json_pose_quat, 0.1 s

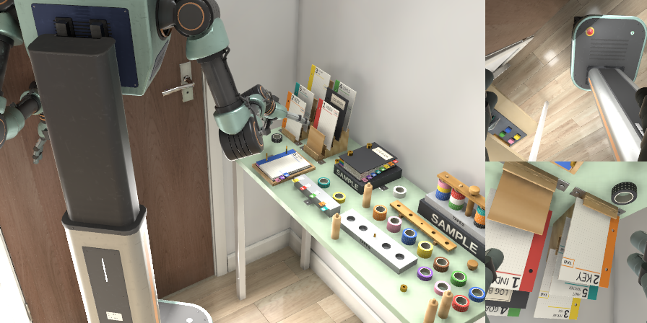R 462 -423 145, 64 -37 -68, 34 92 -18, 118, tips 0 -69 146, 12 66 146, -12 67 147. L 140 242 139, -1 1 -100, -2 -100 -1, 126, tips 0 75 145, 12 -74 147, -12 -74 147. Base. Camera -1242 -590 1206, 80 15 -58, 17 -98 -2
{"right": {"position": [0.462, -0.423, 0.145], "rotation": [0.372, 0.126, 0.907, -0.150], "gripper": 0.118, "thumb": [0.000, -0.069, 0.146], "index": [0.012, 0.066, 0.146], "middle": [-0.012, 0.067, 0.147]}, "left": {"position": [0.140, 0.242, 0.139], "rotation": [0.005, -1.000, 0.011, 0.003], "gripper": 0.126, "thumb": [0.000, 0.075, 0.145], "index": [0.012, -0.074, 0.147], "middle": [-0.012, -0.074, 0.147]}, "base": [0.000, 0.000, 0.000]}

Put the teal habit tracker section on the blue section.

{"right": {"position": [0.487, -0.420, 0.164], "rotation": [0.435, 0.170, 0.865, -0.182], "index": [0.012, 0.067, 0.146]}}
